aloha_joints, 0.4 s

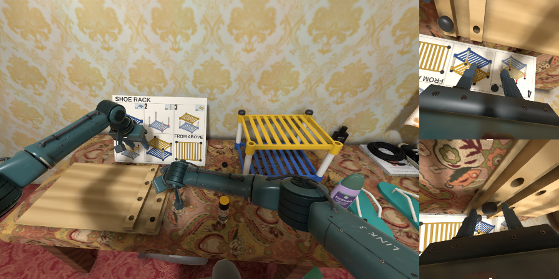R joints 64 -9 -92 61 40 -46 43, 522 210 43, 47 45 -76, -68 73 1, 52. L joints 62 44 -56 74 60 -76 21, 622 330 128, 37 -2 -93, 4 100 0, 52. Torso joints 120. Base. Camera 116 7 562, 80 6 -60, 8 -100 0
[1.082, 0.768, -0.984, 1.291, 1.041, -1.329, 0.372, 0.47, 1.115, -0.161, -1.604, 1.071, 0.698, -0.811, 0.743, 0.47, 0.120, 0.000, 0.000, 0.000]

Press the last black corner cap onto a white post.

[1.082, 0.768, -0.984, 1.291, 1.041, -1.329, 0.371, 0.47, 1.114, -0.160, -1.603, 1.075, 0.695, -0.813, 0.745, 0.10, 0.120, 0.000, 0.000, 0.000]
